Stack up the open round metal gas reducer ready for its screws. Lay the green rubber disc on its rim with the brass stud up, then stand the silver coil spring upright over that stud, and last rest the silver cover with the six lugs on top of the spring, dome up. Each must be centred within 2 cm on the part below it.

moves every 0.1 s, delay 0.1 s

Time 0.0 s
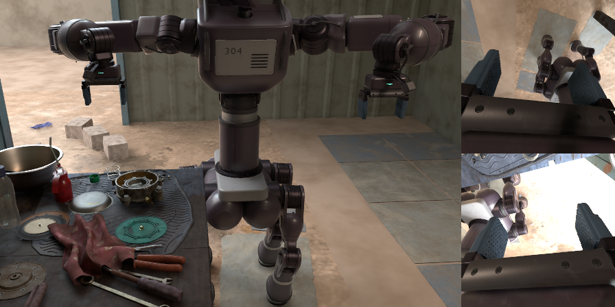C522 R405591571500600499400500491094e353554640 L602591543500600499400500491094e658544609

hold
Re500506500
Re501515498
Re501521498
Re502523497
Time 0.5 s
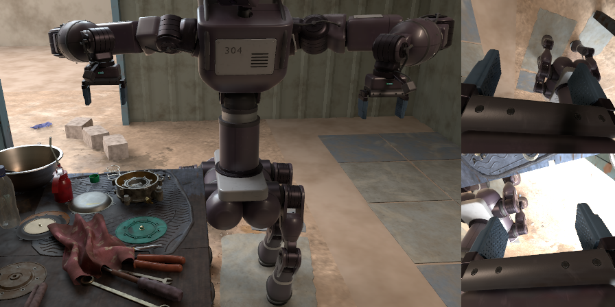C522 R405591571500600499400500491094e353557640 L602591543500600499400500491094e658544609

Re503524496
Re503524496
R501500499500500500460e503524495
R504504493500500500460e500505489
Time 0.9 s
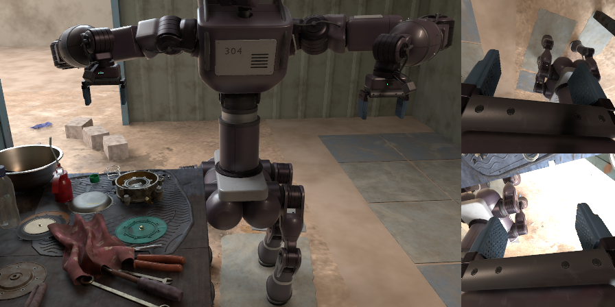C522 R405591571500600499400500491094e355566639 L602591543500600499400500491094e658544609

R508509483500500500460e497487481
R513514471e496477467
R518517462500500500460e497473455
R518518462500500500460e500472453
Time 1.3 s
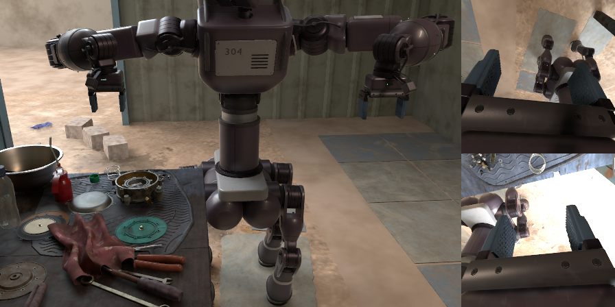C522 R410596562500600500400500491062e354564631 L602591543500600499400500491094e658544609

R516516465e502473458
R514514469e504477463
R513514471
R513513472e507496467
